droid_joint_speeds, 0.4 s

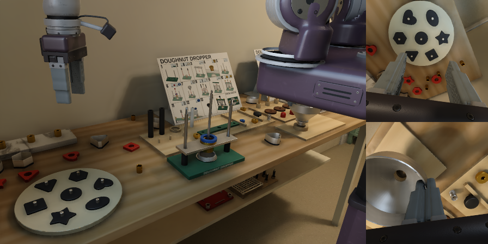R joints 44 38 39 109 0 -6 3, 254 -373 126, 0 0 -100, 72 69 0, 4. L joints 40 38 12 88 0 42 0, 406 478 297, 0 1 -100, -64 77 0, 61. Torso joints 872. Base. Camera -170 740 480, 63 -68 -38, -72 -69 3

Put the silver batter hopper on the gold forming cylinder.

[-0.46, -0.43, -0.38, 0.45, 0.06, 0.67, -0.09, 1.00, -0.01, -0.04, 0.10, -0.07, 0.00, 0.01, 0.01, 0.35, 0.003, 0.000, 0.000, 0.000]
